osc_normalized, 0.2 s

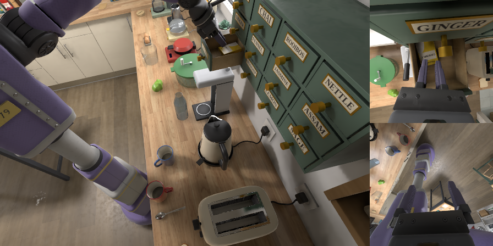R 265 -161 637, 0 0 -100, 0 -100 0, 68. L 380 544 513, 49 31 -81, 53 -85 0, 15. Camera 609 22 886, -36 41 -84, 84 54 -10

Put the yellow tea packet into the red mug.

[0.003, 0.000, 0.000, 0.000, 0.000, 0.000, -1.00, 0.019, 0.022, -0.070, 0.000, 0.000, 0.000, 0.56]
